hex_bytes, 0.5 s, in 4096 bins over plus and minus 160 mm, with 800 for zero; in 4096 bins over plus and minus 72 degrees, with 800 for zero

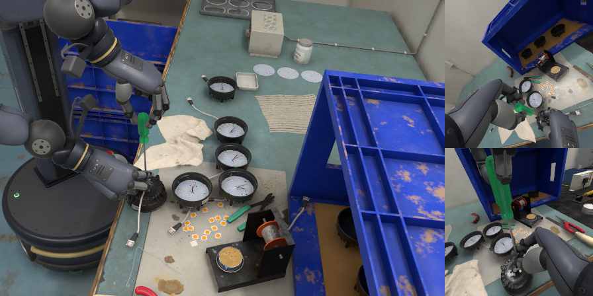R -110 653 613, 48 71 52, 73 0 -68, 0, tips 15 39 124, 24 49 125, 7 51 124, -10 43 56, -22 42 51. L -108 484 603, -2 100 5, -100 -1 -9, 12, tips 15 -34 124, 24 -59 125, 6 -61 125, -10 -43 56, -22 -42 51. Camera 743, 6 67 74, 100 -9 0

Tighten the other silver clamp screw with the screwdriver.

7DC805833800800800FFF8008008008008008008008008008008008008008008007FD7FB847800800800FF97FF7FF80C8027FC8097FB7FF800800800800800800800
